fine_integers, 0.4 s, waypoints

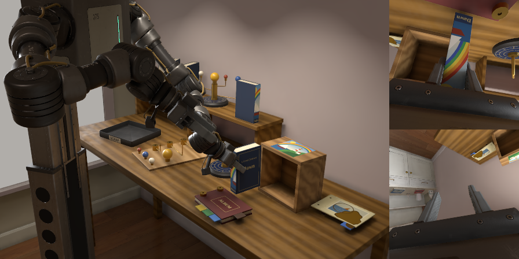R 553 -255 415, 73 25 -64, -32 95 0, 57. L 557 133 140, 49 55 -67, -75 67 0, 35. Base. Camera 808 -1198 788, -28 89 -35, 95 30 0
55317,-25527,41474,-3600,22409,1750,5685,55701,13278,14017,-9571,21432,4258,3486,0,0,0

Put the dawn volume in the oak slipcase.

55260,-25545,41513,-3613,22405,1757,5685,57035,12998,13463,-9810,21109,4422,2476,-2,0,-4
